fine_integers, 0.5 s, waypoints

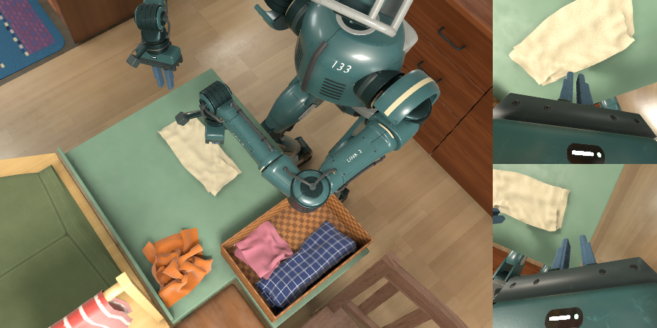R 417 -271 101, 8 26 -96, 51 -84 -18, 20. L 395 -66 70, -1 -4 -100, -62 -78 3, 8. Base. Camera 734 437 1212, -28 -31 -91, -79 61 4
41725,-27078,10053,-28020,-7585,-2185,1983,39501,-6590,6965,29292,-10259,70,832,0,0,0

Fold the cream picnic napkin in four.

41702,-27063,10067,-28018,-7585,-2186,1983,39408,-7754,3985,31305,-1717,-66,796,-2,-2,0
